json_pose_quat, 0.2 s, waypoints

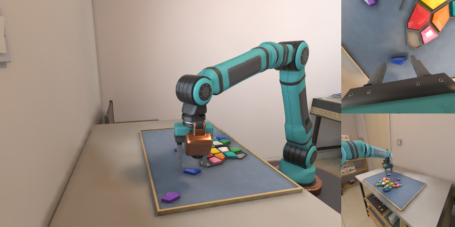R 840 256 46, 0 0 -100, -97 25 0, 66. Camera 1084 787 355, -30 -92 -26, -95 31 0
{"arm": {"position": [0.840, 0.256, 0.046], "rotation": [0.000, -0.614, 0.789, 0.000], "gripper": 0.066}}

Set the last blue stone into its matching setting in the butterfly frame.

{"arm": {"position": [0.841, 0.256, 0.044]}}
